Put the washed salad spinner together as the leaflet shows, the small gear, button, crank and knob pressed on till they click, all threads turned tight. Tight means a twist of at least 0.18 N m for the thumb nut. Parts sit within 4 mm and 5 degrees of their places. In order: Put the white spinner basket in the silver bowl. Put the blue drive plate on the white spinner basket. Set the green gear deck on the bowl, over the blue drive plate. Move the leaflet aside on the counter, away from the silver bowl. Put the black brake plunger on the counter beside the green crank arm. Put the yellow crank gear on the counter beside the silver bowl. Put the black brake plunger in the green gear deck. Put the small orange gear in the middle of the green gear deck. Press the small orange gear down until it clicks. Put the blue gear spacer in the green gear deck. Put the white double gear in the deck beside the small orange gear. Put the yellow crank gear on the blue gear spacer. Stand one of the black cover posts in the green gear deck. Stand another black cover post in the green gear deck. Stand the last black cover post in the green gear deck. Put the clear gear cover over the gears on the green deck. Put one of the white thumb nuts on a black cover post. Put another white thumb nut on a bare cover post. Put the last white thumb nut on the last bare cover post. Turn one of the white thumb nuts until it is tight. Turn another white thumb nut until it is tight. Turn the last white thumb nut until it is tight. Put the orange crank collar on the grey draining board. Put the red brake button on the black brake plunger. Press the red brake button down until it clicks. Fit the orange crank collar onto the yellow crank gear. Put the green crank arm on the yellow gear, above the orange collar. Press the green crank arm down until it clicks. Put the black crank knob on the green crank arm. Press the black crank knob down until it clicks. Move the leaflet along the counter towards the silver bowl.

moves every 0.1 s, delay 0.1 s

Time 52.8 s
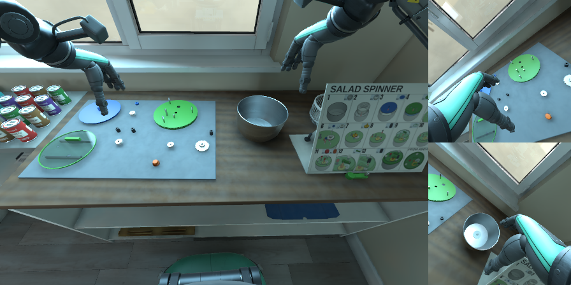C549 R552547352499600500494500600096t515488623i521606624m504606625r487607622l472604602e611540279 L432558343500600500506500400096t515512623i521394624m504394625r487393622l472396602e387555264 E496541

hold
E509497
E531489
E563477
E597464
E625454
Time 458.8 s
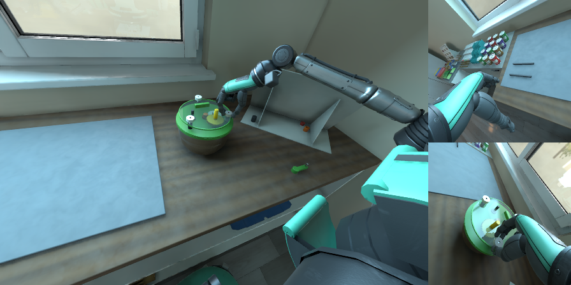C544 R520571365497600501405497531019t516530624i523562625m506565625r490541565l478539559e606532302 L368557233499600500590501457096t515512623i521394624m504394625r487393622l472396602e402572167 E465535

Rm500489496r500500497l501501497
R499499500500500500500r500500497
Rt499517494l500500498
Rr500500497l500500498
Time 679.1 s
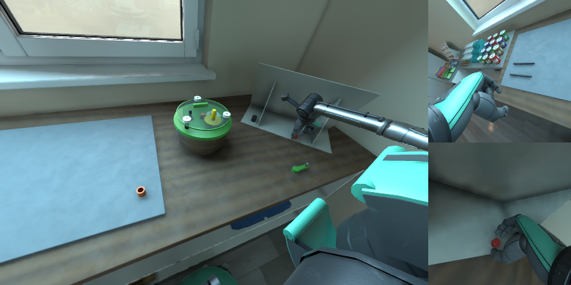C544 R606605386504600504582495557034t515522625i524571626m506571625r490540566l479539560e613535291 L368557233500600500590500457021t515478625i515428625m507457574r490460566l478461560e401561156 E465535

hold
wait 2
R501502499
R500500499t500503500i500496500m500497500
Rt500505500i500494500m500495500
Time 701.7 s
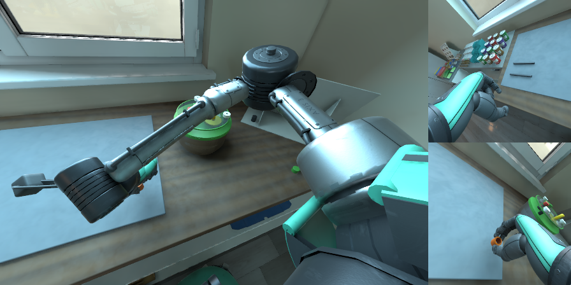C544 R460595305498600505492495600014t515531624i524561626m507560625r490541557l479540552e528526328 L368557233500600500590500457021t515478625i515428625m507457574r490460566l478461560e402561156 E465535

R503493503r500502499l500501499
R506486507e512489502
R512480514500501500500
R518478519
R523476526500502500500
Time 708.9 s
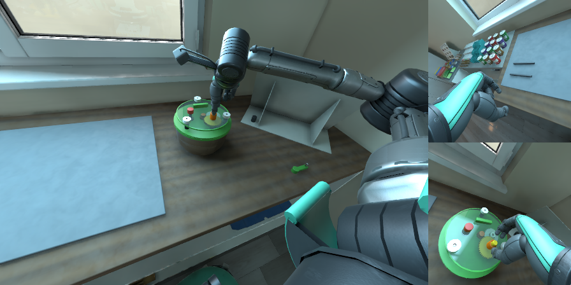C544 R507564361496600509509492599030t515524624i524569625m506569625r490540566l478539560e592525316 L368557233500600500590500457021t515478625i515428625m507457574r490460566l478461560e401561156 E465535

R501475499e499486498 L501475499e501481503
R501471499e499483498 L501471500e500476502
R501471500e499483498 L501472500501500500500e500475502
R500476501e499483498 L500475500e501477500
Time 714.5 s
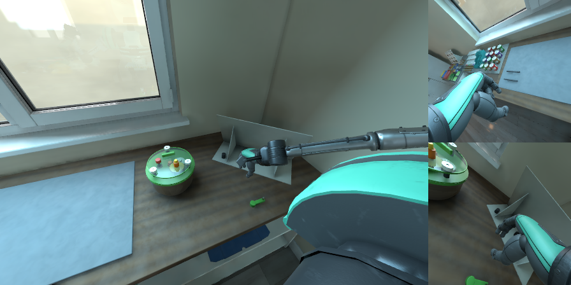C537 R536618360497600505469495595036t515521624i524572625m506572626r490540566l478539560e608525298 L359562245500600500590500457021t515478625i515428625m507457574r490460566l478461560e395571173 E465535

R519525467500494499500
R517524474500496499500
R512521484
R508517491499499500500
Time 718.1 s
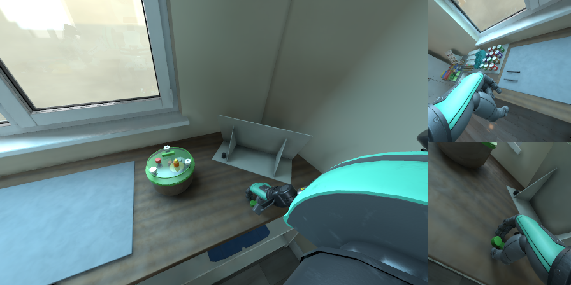C537 R545647343498600504459496591031t516524624i524570625m506570626r490540566l478539560e607534301 L359562245500600500590500457021t515478625i515428625m507457574r490460566l478461560e395571173 E465535

Rt500505500i500495500m500495500
Ri500495500m500495500
Rt500504500i500494500m500494500
Rt500499500i500499500m500494500
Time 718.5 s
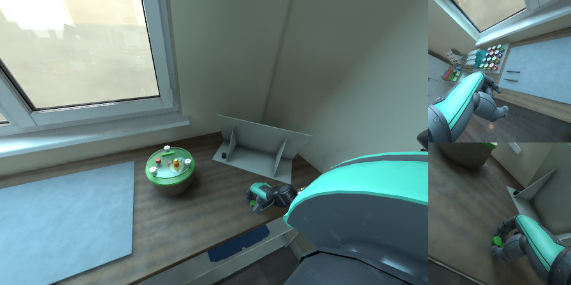C537 R545647343498600504459495591020t515529625i524564626m506564626r490540566l478539560e607534301 L359562245500600500590500457021t515478625i515428625m507457574r490460566l478461560e395571173 E465535

Rm500497500
Rt501508498i499496498m500498498r500500499l501500499
Rt501515496i499493498m500497497r500500497l501500497
Rt501511498i499495499m500498499
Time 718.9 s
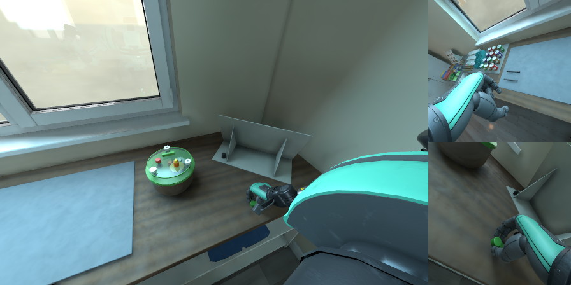C537 R545647343498600504459495591019t515528625i524563625m506560626r490540566l479539560e607534301 L359562245500600500590500457021t515478625i515428625m507457574r490460566l478461560e395571173 E465535

R500499500t501511498i499495499m500497499r500500497
R500497500t501511497i499493498m500495498r500500497l501500497
R500493500t501512496
R500489500i499492498r500500497
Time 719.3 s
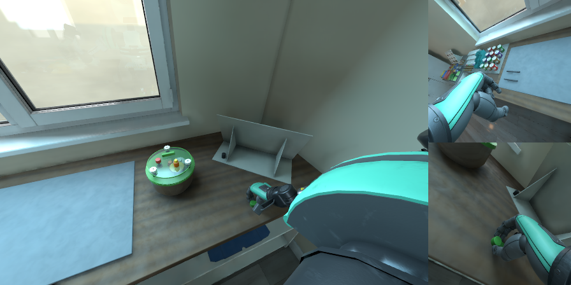C537 R545646343498600504459495591017t515530625i524563626m506561625r490540562l479539556e607533301 L359562245500600500590500457021t515478625i515428625m507457574r490460566l478461560e395571173 E465535

R499485499t501512497r500500497l500500498
R499483499l500500498
R500484500
R501490500r500501498l500501498
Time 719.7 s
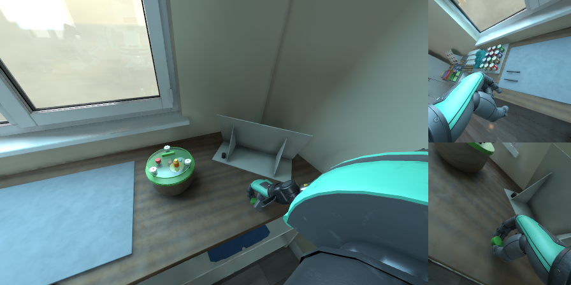C537 R544641343498600504459495591016t515530624i524562626m506561625r490540559l479539553e609530298 L359562245500600500590500457021t515478625i515428625m507457574r490460566l478461560e395571173 E465535

R500496500
hold
hold
Rr499501499l500501499
R499499500
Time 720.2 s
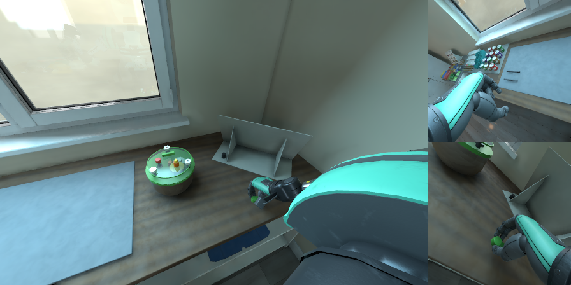C537 R545638343498600504459495591016t515530624i524562626m506561625r490541557l479540552e609528297 L359562245500600500590500457021t515478625i515428625m507457574r490460566l478461560e395571173 E465535

R496493501
R490487502r500502499l500501500
R482481505
R474479507
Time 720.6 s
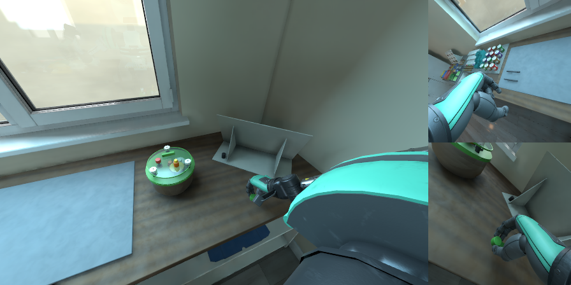C537 R542635344498600504459495591016t515530624i524562626m506561625r490542556l478542551e609527296 L359562245500600500590500457021t515478625i515428625m507457574r490460566l478461560e395571173 E465535

R466477510
R459475511500501500500
R455474512
R453473513
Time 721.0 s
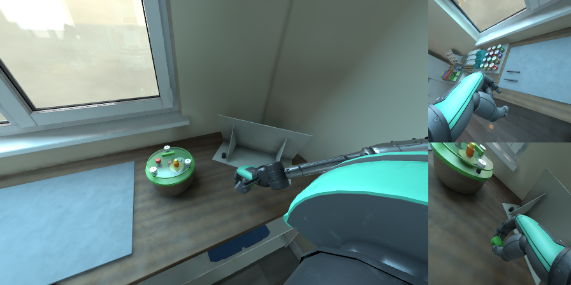C537 R527625348498600504460495592016t515530624i524562626m506561625r490543556l478542551e607530300 L359562245500600500590500457021t515478625i515428625m507457574r490460566l478461560e395571173 E465535

R453474513500501500500
R453474513
R454474513
R454474513
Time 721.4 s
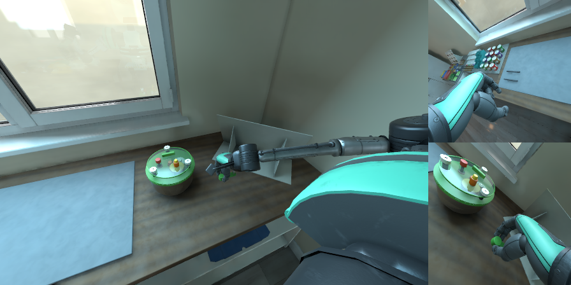C537 R508614353498600504461496592016t515530624i524562626m506561625r490543556l478542551e600539310 L359562245500600500590500457021t515478625i515428625m507457574r490460566l478461560e395571173 E465535

R453474513500501500500e465519528
R453474512
R452474513501501500500
R453476513
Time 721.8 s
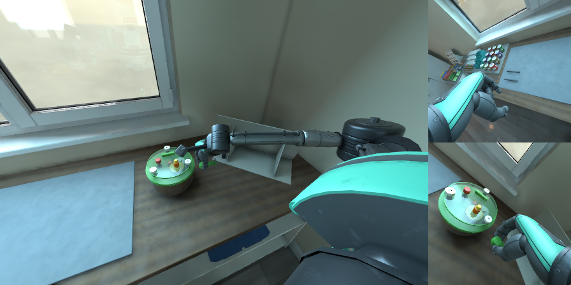C537 R488603358498600504462496592016t515530624i524562626m506561625r490543556l478542551e587548321 L359562245500600500590500457021t515478625i515428625m507457574r490460566l478461560e395571173 E465535

R454479513
R457484511
R463493509500501501500t502513496i498491497
R471500508t502515496i498490497
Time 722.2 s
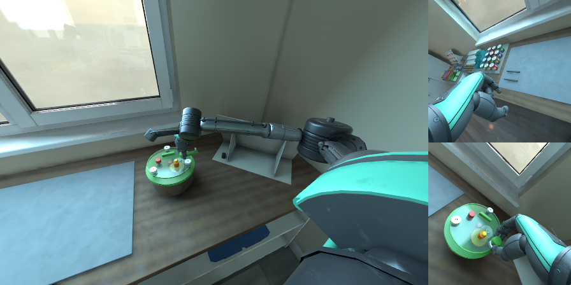C537 R470596363499600504462496593016t515530624i524562626m506561625r490543556l478542551e568553329 L359562245500600500590500457021t515478625i515428625m507457574r490460566l478461560e396571173 E465535

R482507506t502515495i498490496m500494498e482502504
R491510503501500500500t502517495i498489496
R497508501
hold
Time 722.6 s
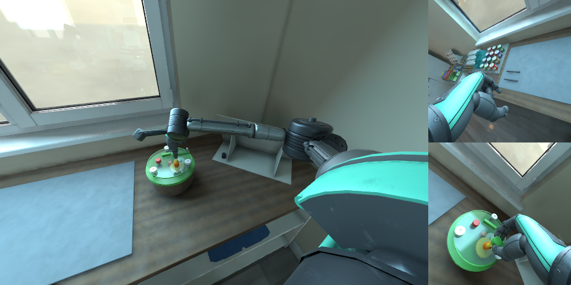C537 R463599365498600504463496593016t515531624i524562625m506561625r490543556l478542551e560554331 L359562245500600500590500457021t515478625i515428625m507457574r490460566l478461560e396571173 E465535

hold
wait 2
R501503499
R502506498
R502508498
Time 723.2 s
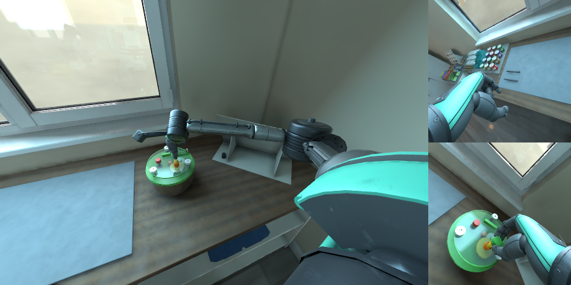C537 R463599365498600504463495593016t515530624i524562625m506561625r490543556l478542551e559555331 L359562245500600500590500457021t515478625i515428625m507457574r490460566l478461560e396571173 E465535

R501507499
R501505500
R500504501
R500503501
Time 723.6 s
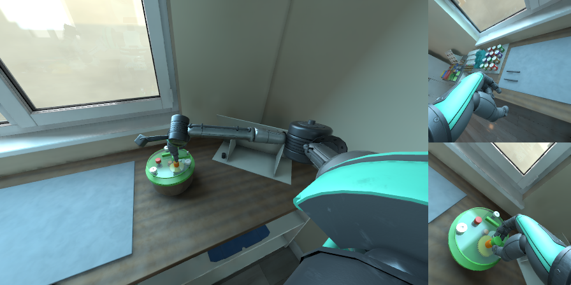C537 R464602365498600504463495593016t515530624i524562625m506561625r490543556l478542551e560556331 L359562245500600500590500457021t515478625i515428625m507457574r490460566l478461560e395571173 E465535

R500503500
R501503500
R500503499
R500502500
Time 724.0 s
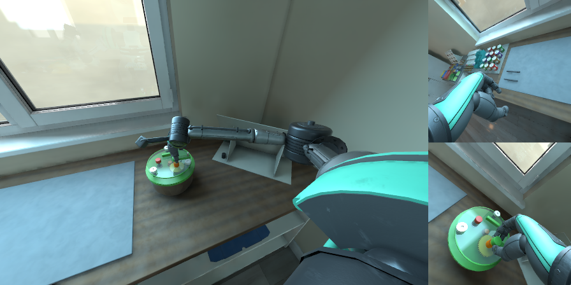C537 R464604365498600504463495593016t515530624i524562625m506561625r490543556l478542551e560556331 L359562245500600500590500457021t515478625i515428625m507457574r490460566l478461560e396571173 E465535

hold
hold
hold
R500501499
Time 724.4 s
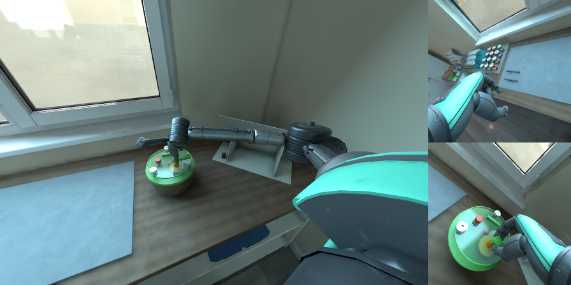C537 R464604365498600504463495593016t515531624i524562625m506561625r490543556l478542551e560556331 L359562245500600500590500457021t515478625i515428625m507457574r490460566l478461560e396571173 E465535

R500503499t502513496i499492497m500495498
Rt501504499i500497499m500498499
R500501500t500499500i500501500m500501500
Rt500499500i500501500
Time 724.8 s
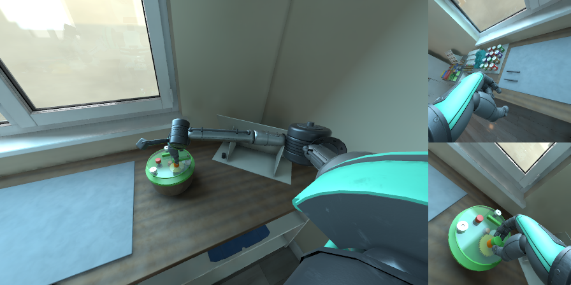C537 R464605365498600504463495593017t515530624i524562625m507561625r490543556l478542551e560557330 L359562245500600500590500457021t515478625i515428625m507457574r490460566l478461560e395571173 E465535

Rt500498500i499502500m500502500
Rt500498500i500502500m500503500
Rt500495500i500506500m500508500r500499501l500499501
Rt500495500i500506500m500508500r500499502l500500503
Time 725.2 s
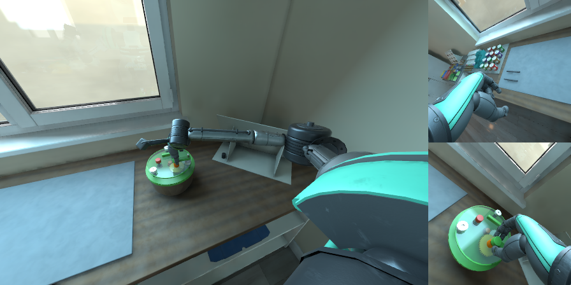C537 R464605365498600504463495593021t515528624i523565625m506563625r490543556l478542551e560557330 L359562245500600500590500457021t515478625i515428625m507457574r490460566l478461560e396571173 E465535

Rm500505500r500498506l500499504
Rt500499500r500499504l501497504
Rr500497504l501498505
Rr500499505l500500503
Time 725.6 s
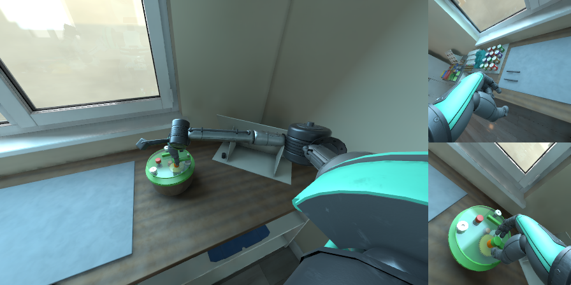C537 R463605365498600504463495593032t515523624i524570625m506570625r490541560l478540555e560557330 L359562245500600500590500457021t515478625i515428625m507457575r490460566l478461560e396571173 E465535

Rl500501503
Rl500500502
hold
R500499500r500500501
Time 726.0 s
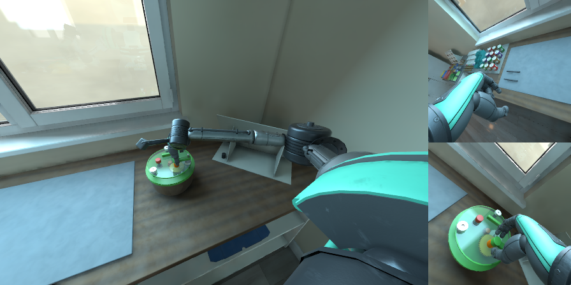C537 R463605365498600504463495593032t515523625i524571625m506570625r490540565l478540559e560557330 L359562245500600500590500457021t515478625i515428625m507457574r490460566l478461560e396571173 E465535

R500494500
R500488500l501500500
R500486499
R499488498
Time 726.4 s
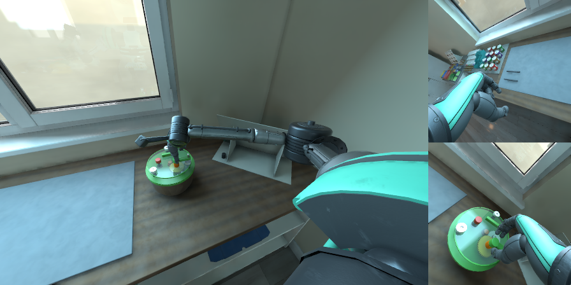C537 R464602365498600504463495593032t515523625i524571625m506570625r490540566l479539559e560556331 L359562245500600500590500457021t515478625i515428625m507457575r490460566l478461560e396571173 E465535

R498493498
hold
hold
Rt500503500i500497500m500497500
